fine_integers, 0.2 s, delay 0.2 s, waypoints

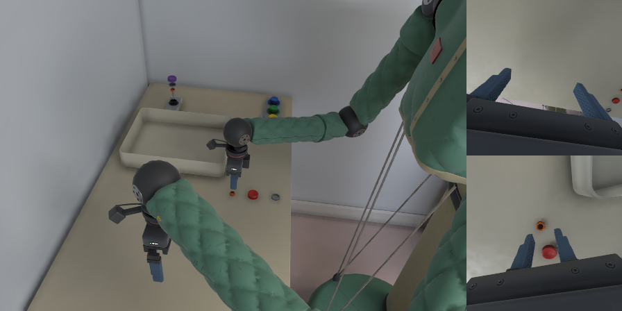R 609 -91 858, 0 0 -100, 0 -100 0, 36. L 716 370 1075, 0 0 -100, 0 -100 0, 110. Base. Camera 542 867 1803, 6 -75 -65, -99 -12 4
60950,-9144,85790,31408,36,3,3556,71634,36969,107462,31394,-2,-38,11000,0,0,0

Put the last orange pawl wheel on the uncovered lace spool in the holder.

61201,-8464,84479,31435,46,-38,3556,71625,36959,107469,31406,-2,-18,11000,-1,4,-1
